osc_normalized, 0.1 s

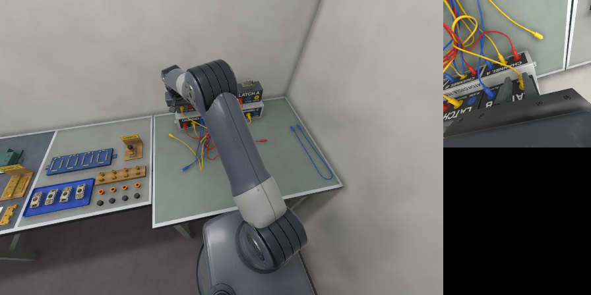R 681 193 153, 25 -1 -97, 4 100 0, 24. Base. Camera 13 140 753, 56 -12 -82, -20 -98 0

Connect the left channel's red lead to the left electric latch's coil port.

[-0.115, -0.105, 0.006, 0.000, 0.001, -0.130, 0.56, 0.000, 0.000, 0.000]
